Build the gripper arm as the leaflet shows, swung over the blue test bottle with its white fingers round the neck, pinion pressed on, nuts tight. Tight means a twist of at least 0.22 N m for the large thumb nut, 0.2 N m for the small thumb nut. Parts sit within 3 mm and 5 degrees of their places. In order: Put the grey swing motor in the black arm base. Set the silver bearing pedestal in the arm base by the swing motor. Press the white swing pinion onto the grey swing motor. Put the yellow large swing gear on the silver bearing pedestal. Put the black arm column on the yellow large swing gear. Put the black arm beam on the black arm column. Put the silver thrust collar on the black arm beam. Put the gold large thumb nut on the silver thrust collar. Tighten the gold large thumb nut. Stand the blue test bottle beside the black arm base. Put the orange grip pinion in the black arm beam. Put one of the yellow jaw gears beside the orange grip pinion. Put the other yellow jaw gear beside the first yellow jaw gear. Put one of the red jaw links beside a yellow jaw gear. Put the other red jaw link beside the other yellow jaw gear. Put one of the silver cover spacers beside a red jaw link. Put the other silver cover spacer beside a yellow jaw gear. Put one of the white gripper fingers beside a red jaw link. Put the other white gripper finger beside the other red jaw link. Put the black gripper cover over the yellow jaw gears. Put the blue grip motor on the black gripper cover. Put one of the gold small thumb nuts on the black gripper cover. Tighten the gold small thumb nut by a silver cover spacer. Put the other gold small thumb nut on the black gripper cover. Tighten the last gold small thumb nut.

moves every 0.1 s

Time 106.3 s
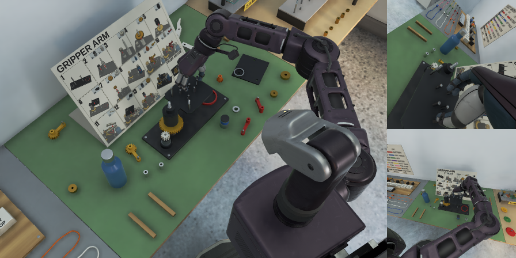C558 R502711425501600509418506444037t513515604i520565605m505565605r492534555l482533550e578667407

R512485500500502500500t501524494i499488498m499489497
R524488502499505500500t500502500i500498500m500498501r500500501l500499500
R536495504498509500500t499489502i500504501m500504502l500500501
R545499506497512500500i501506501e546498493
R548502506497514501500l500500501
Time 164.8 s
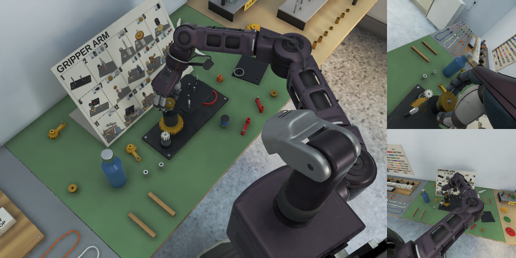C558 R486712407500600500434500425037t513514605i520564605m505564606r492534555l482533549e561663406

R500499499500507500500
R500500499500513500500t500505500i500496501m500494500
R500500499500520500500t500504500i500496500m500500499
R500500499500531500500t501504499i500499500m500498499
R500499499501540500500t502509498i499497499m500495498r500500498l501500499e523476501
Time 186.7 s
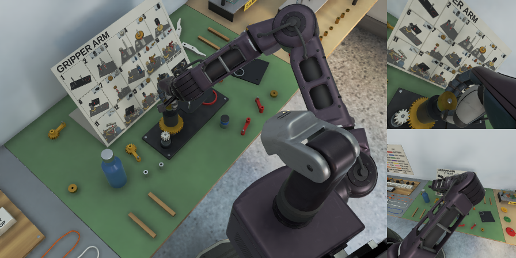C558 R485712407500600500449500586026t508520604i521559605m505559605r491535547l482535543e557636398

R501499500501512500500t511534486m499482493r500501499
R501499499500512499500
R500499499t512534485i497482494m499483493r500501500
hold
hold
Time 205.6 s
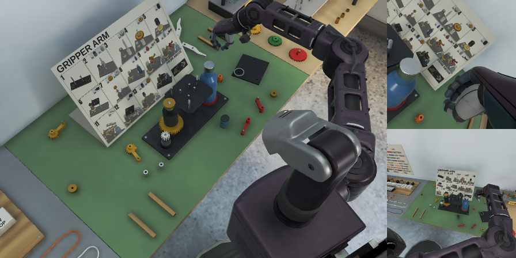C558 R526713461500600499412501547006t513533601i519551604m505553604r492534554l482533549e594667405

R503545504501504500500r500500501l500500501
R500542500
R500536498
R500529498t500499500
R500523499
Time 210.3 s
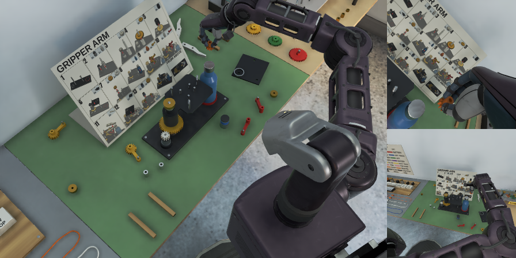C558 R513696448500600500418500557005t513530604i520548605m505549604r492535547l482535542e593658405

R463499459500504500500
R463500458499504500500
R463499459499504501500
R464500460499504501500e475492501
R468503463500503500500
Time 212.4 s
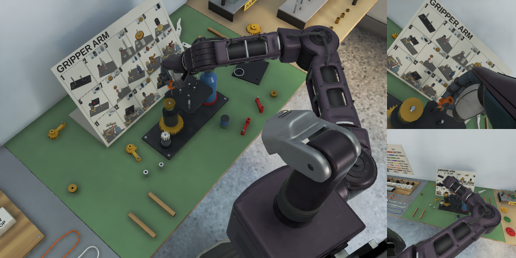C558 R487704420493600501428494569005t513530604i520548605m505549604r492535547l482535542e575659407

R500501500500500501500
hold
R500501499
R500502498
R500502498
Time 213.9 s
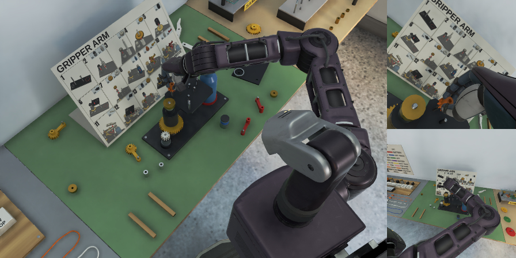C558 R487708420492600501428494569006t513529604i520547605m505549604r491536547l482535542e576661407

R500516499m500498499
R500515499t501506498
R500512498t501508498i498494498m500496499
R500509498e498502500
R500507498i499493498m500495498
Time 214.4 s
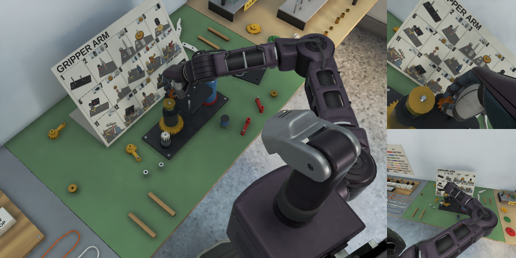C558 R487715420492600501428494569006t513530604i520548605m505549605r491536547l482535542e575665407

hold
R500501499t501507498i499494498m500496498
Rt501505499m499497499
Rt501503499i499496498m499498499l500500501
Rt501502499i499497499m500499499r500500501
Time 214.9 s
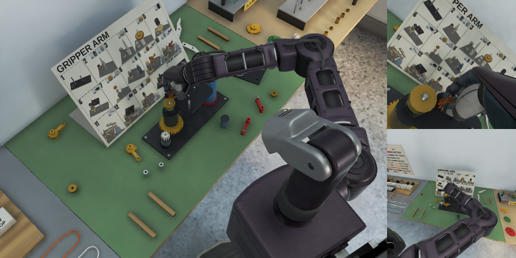C558 R487716420492600501428494569006t513529604i520547605m505549605r491536547l481535543e575665407

Rt500501500i500499500m501499500r500500501
Rt500499500i500501500m501501500r500500499l500500499
Rt500497500i500503500m500503500r500500499
Rt500495500i500505500m500505500
Rt500494500i500508500m500507500r500500503l501498502
Rt500496500i500506500m500504500r500499503l501498505
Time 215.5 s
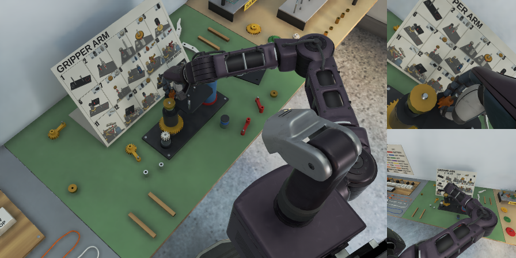C558 R487716420492600501428494569019t513524604i520554605m506556605r491536548l482534543e575665407

Rr500498506l501499504
Rr500500503l500500502
Rr500500503l500499503
Rr500500502l500499503
hold
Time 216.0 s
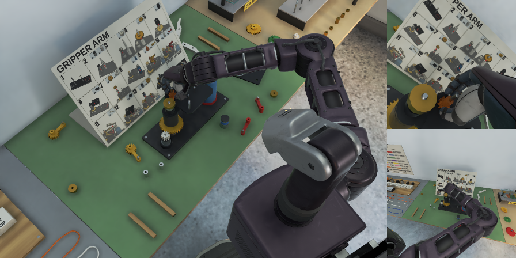C558 R487716420492600501428494569021t513522604i520557605m506557605r491534554l482533549e575665407

Rr500500502
R499497498l501500501
R500486499r500500501
R502475500499502500500
R510472507500507499500
R518474515500513499500
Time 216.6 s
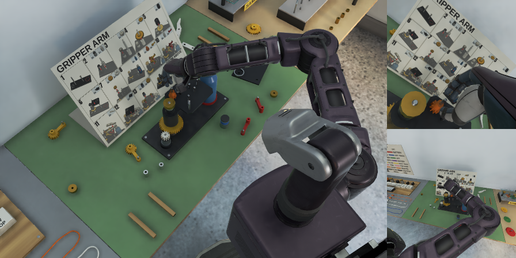C558 R489708421493600501431494572021t513522604i520557605m506557605r491534555l482532550e577661407

R526480522500520500500
R531486525500525500500e516487498
R532489527500528500500e512480497
R532490527500528500500e507475496
R531490525500525499500e507474495
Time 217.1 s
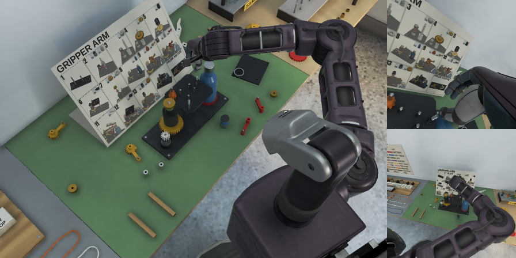C558 R505701435493600503469495595021t513522604i520557605m506557605r491534555l482532550e584652406

R528492523500521499500e506476494
R522493519501515500500e505481495
R517494514501510500500e504486496
R509497507e501493498
R503499501500501499500
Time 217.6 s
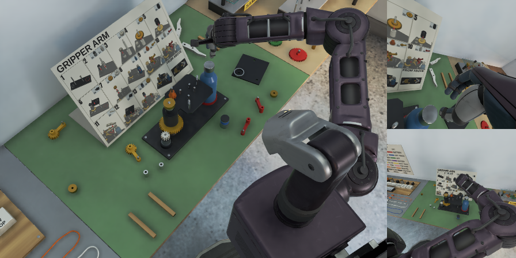C558 R516698445494600505494495600021t513522604i520557605m506557605r491534555l482532550e586643404

hold
hold
hold
B501507506
B503518517
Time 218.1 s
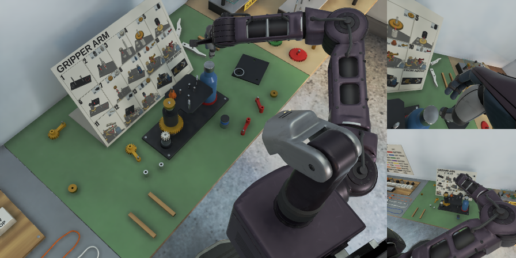C558 R514698444494600505492495600021t513522604i520557605m506557605r491534555l482532550e585643403

B505530528
B506542539
B506552548
B507558553
B507561557
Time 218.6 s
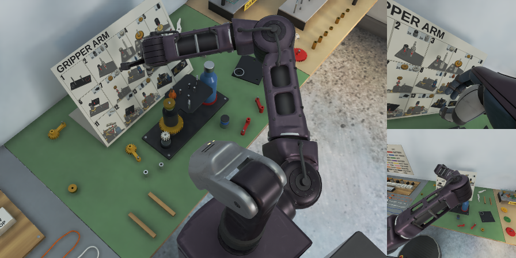C558 R465698424494600504476495597021t513522604i520557605m506557605r491534555l482532550e546643398

B507564560
B507563559
B507558554
B507552548
B506543540
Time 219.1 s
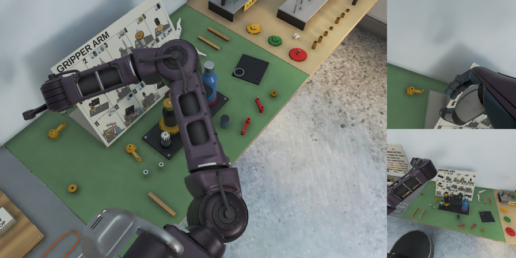C558 R412698391493600503457495590021t513522604i520557605m506557605r491534555l482532550e496643381

B504532530
B503520519
hold
hold
hold
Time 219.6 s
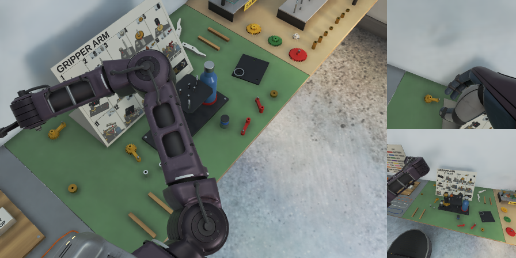C558 R402698382493600502453495588021t513522604i520557605m506557605r491534555l482532550e482643374

hold
hold
hold
hold
hold
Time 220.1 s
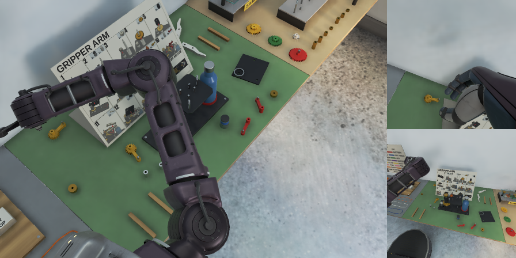C558 R402698382493600502453495588021t513522604i520557605m506557605r491534555l482532550e482643374

R497509504500501500500
R494520510500503499500
R491530516500506499500
R490535520500508499500
R489539522499509498500
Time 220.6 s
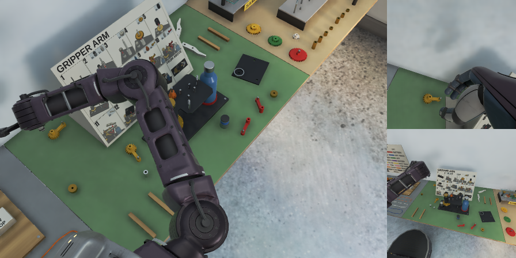C558 R398711390495600502461497592021t513522604i520557605m506557605r491534555l482532550e476650373

R488540523499511498500e474523492
R488541523500511498500
R488539522500510498500
R490536520500509499500
R492530517500507500500
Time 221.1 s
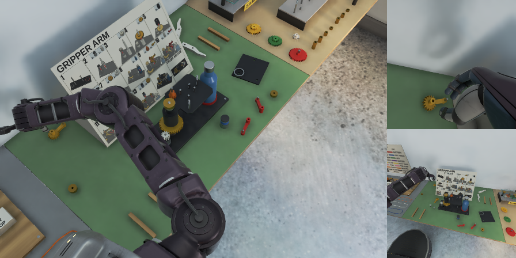C558 R392732402500600500478500598021t513522604i520557605m506557605r491534555l482532550e462665368

R493524513500505500500
R495517509
R497509504501501500500
hold
R500499499
hold
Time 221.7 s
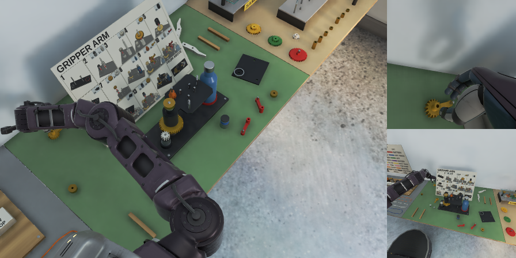C558 R390739406500600500482500598021t513522604i520557605m506557605r491534555l482532550e457673363

hold
hold
R500499499
hold
R500499499
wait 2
R500507498
R500516498
R500518499
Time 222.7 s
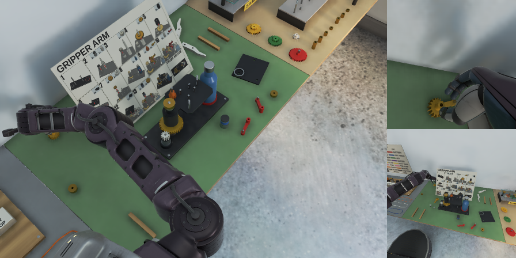C558 R390743406500600500482500598021t513522604i520557605m506557605r491534555l482532550e456675362

R500517499
R500513499
R500509498
R501504499
R501501499
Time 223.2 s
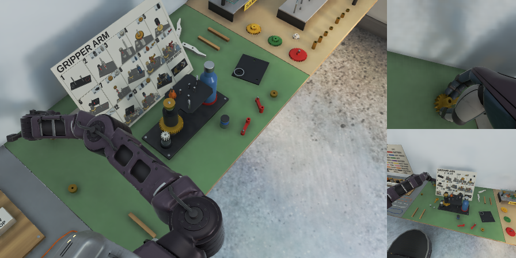C558 R390749406500600500482500598021t513522604i520557605m506557605r491534555l482532550e454680360

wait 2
Rt500504500i500495500m500496500
hold
Rt500504500i500494500m500495500
Rt500504500i499496500m500495500
hold
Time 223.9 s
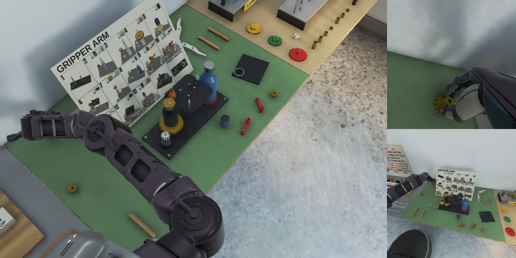C558 R390749406500600500482500598011t513527604i520550606m506551605r491534555l482532550e454680360

Ri499497499m500499499
Rt501507498i499495499m500498499r500500499l500501499
Rt501511496i499494498m499496498r500500498l500500498
Rl501500498
Rt501510497i499494498m500494498r500500498l501500498
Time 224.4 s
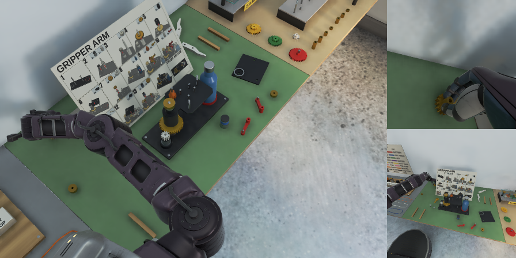C558 R390749406500600500482500598006t513530604i519548605m505550605r491534554l482533548e454680360

Rt500508498m500495498r500500498l501500498
Rt500506499i500496499m500496499r500500498l500500498
Rr500500498l500500498
R500493498t501507498m500497499r500500498l500500498
R501481497500499500500t501506498i499498499r500500498e505484509
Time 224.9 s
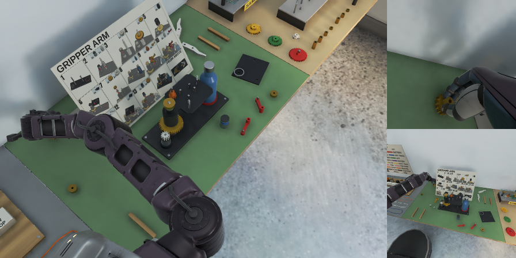C558 R390748406500600500482500598007t512529604i520548605m505549605r492534551l482533545e454679360

R504470494500496500500t501504498m500498499r500501498l500501499e512471516
R509463489500492500500t500504499r500501499
R513459484500488500500t500505499
R515456480500483500500t501510497i500496499m500496498l500501500
R516455477499480500500t502511497i500495499m500495498r500501499l500501499
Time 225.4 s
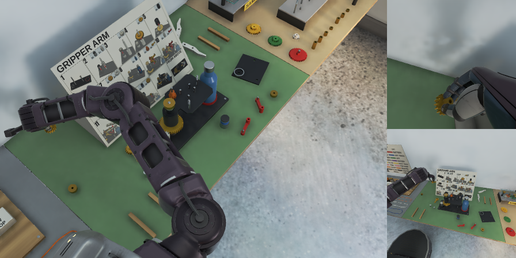C558 R395729400499600501465499594007t512529604i520548605m505550605r492535549l482534544e468662371

R517455476499479499500m500494498
R517455477500479499500t501509497r500501498e535471510
R516456477500480500500t501507497m499496498e533474507
R515460479499482500500t500505499i499497499m499497499e529481505
R513464482499486499500t500504499i499498499m500498499r500499501l500500501e525485503
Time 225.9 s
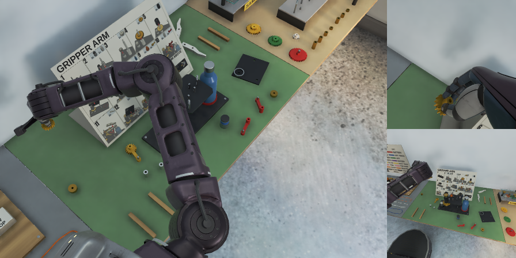C558 R403706388499600501434499575006t513529604i521547606m505549605r492536547l482535543e486648376

R511471485500490499500m500497499r500499502e518487501
R508478488500493500500t501504499m500498499e513490500
R505485491i499499499r500500502l501499502
R502493495499498499500t501503499
Rt501504499
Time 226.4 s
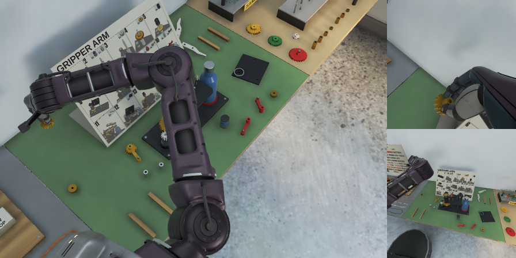C558 R407696383500600500426500567007t512528604i520548605m505550605r492535550l482534546e492644376

R500500499500500500500t501506498i500497499m500496498
Rt501510497i499495499m500495498r500500499l500500499
R500499499t501511497i499494499r500500498
Rt501511496m500494497l500500498 B499498496
Rt501510497r500501498l500501498 B496493485
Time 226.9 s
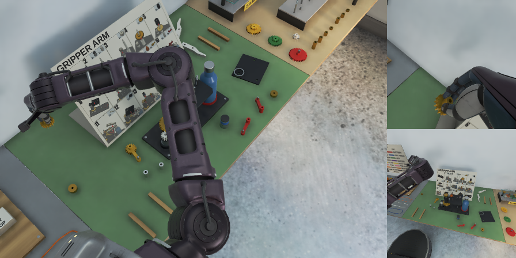C558 R407696384500600500426500567006t512530604i520548606m505549605r492535549l482534545e493644376

Rt501507498i499496498m500496498 B492485470
Rt501505499i499497499m500497499 B488477455
R504499500t501504499i500498499m500498499r499500500l500500501 B484471443
Rr500499501 B481468434
Rt501504499i500499499r500499502l500499502 B480467430
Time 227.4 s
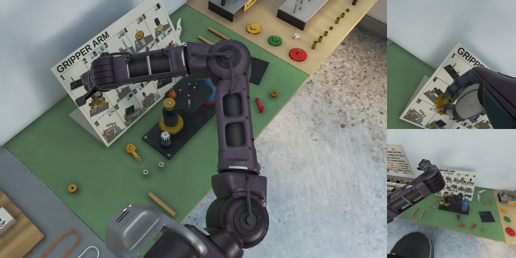C558 R445696403500600500439500579007t513529604i520548605m506549605r492536548l482535544e527644380

Rt501503499r500499502 B481467431
Rr500499502l501499502 B482468434
Rt501506498i499497499m499497499r500500501 B484472443
Rt501510497i499496499m499496498l500501500 B487477454
Rt501511497i499495499m499494498r500501498l500501498 B492485469
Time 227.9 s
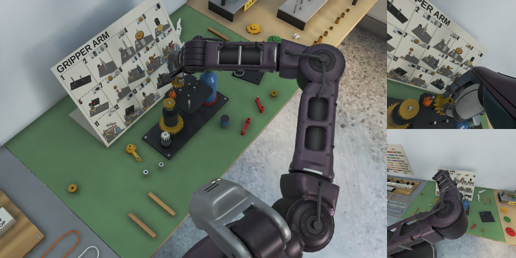C558 R495696417499600500458500591007t513529604i520548605m505549605r492535551l482534546e570644377

Rt501511497i499494499 B497493485
Rt501510497i499494498
Rt500507498i499495498m500496498r500501498l500501499
Rt500505499i499496499m501497499
Rt500503499i499498499m501498499r499500500
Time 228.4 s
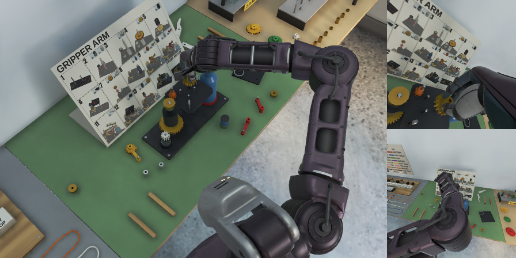C558 R500696418500600500461500592006t512529604i520547605m505549605r492536548l482535544e574644376

Rt501503499m500499499r500499502l500499501
Rt501502499i499499499l501499502
Rr500499503l501499503
Rt501504499i500499500
Rt501506498i500498499m500497499
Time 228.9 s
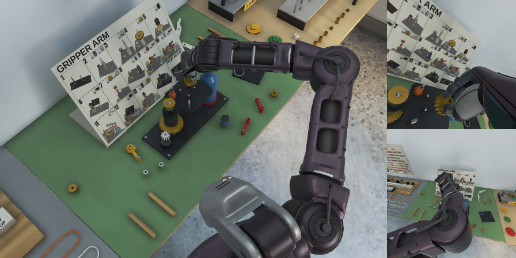C558 R500696418500600500461500592007t513528604i520548605m505549605r492535551l482534546e574644376

Rt501508498i499496499m500496499r500500499l500500499
R498501500500499500500i499496499r500501498l500500498
R493507503500496500500
R488512505500493500500r500501498
R486515506501491501500t500504499i499497499m500498499r500500499
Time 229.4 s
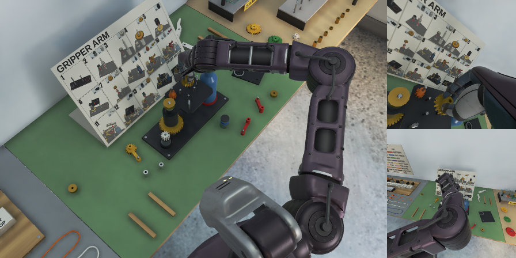C558 R498699420500600500456500590006t513529604i520548606m505549605r492536549l482534545e572645377

R486515506501490501500t500503499
R489512505500492500500i500498499r500499501l500500501
R492508503500495500500m500498499
R496503501r500500502
hold
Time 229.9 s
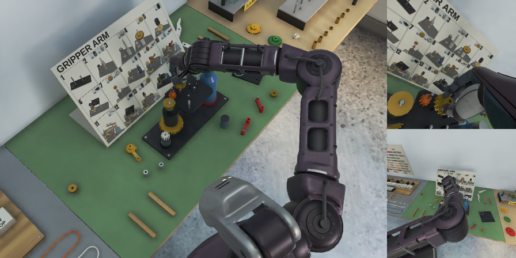C558 R493705423499600500445500584007t512529604i520548605m505549605r492535550l482534545e568649379

Rr500500501
Rt501505499
R500500498501502500500
R500503498504508500500
R499506498505512499500t500504499
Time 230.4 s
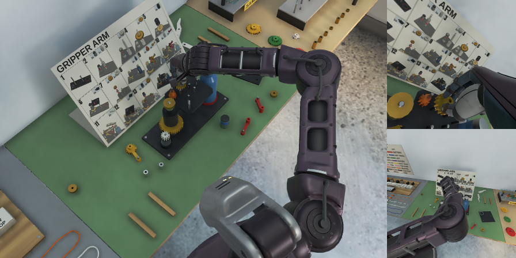C558 R493706422499600504452497588006t512529604i520548605m505549605r492535551l482534546e568649379

R499508498505511499500
R499508498503508499500
R500508498
R500506498501501500500e498499500
Rt501503499e498498500
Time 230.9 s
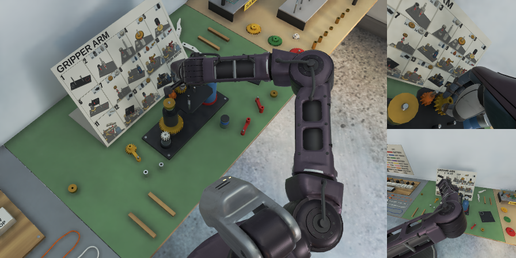C558 R493710422501600507461493592006t512529604i520548605m505549605r492535551l482534546e565650379

hold
Rl500500501
Rt501504499
R500500499
R499500499500500499500
R499500499
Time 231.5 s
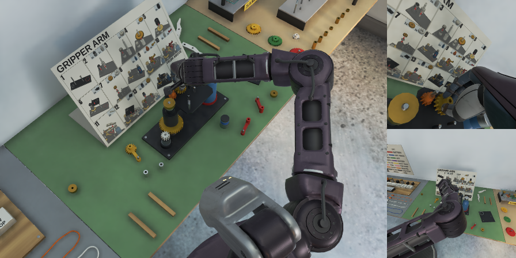C558 R493710422501600507461494592007t513529604i520548605m505549605r492535551l482534546e565650379

R499501499l501500499
R500502499
R500502499
R500501499
R500502499
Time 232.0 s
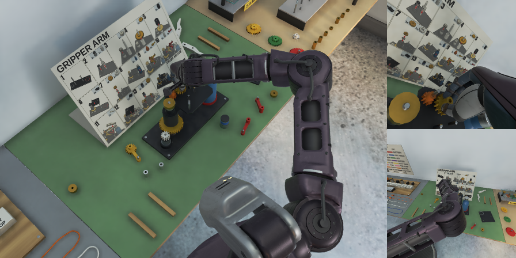C558 R493711422502600507460494592007t513529604i520548605m505549605r492535551l482534546e565650379

hold
R499501499
hold
hold
R500503499
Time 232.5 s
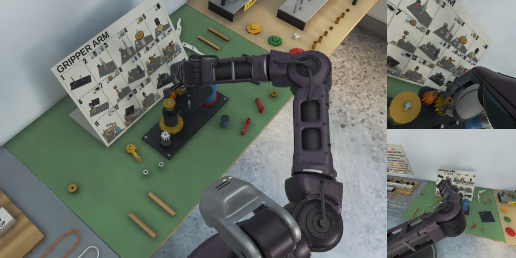C558 R493712422502600507461494592007t513529604i520548605m505549605r492535551l482534546e564651379

R500506499501499501500
R500508499
R500507499
R500506499500500501500
R500504499
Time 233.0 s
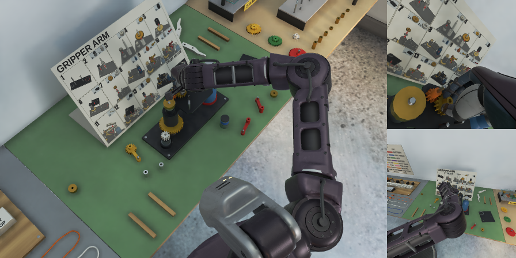C558 R493716422500600508460493591007t513529604i520548605m505549605r492535551l482534546e565653380

hold
R499500499
hold
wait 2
Rt500501500i500499500m500499500
Rt500499500i500501500m500501500
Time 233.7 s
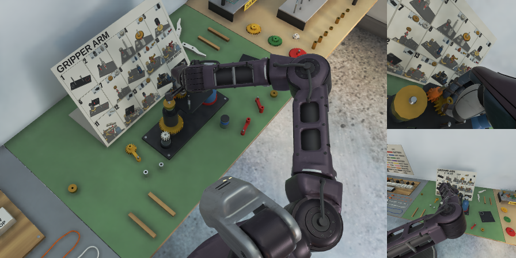C558 R493716422500600508460493591007t513528604i521548605m505549605r492535551l482534546e565654380

Rt500497500i500503500m500503500
Rt500495500i500506500m500506500
Rt500493500i500507500m500506500r500500502l500500501
Rt500493500
R500500498t500494500l500500501
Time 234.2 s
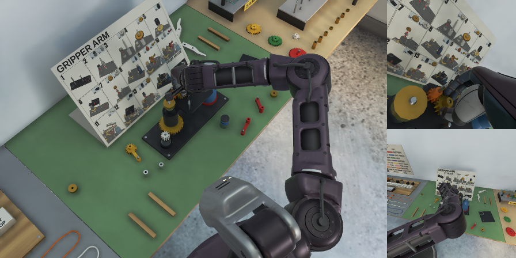C558 R493716423500600508460493591021t512521604i520555605m505556605r492535552l482534547e565654380

Rt500498500r500500502l500500501
Rt500501500l500500501
Rt500502500l500500501
Rr500500501l500500501
Rl500500501
R500498499r500499501l500500501
R500493499l500500501
R499488499
